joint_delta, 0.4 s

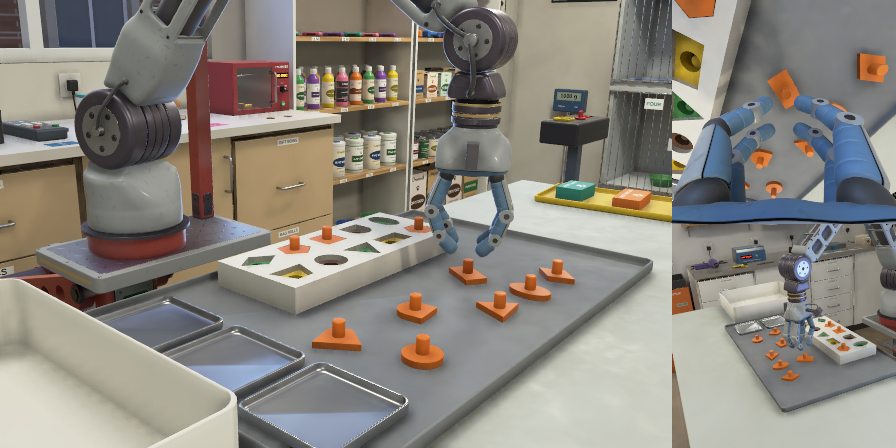R joints -16 30 99 0 51 -13, 845 152 65, -1 0 -100, 88 48 0, 23, tips 18 -20 146, 18 19 146, -18 19 147, -18 -19 146. Torso joints 356. Base. Camera 1270 -583 318, -64 72 -27, 74 67 1

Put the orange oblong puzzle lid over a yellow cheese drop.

R502510503498485499499t500500500i500500500m500500500r500501500 B500500500
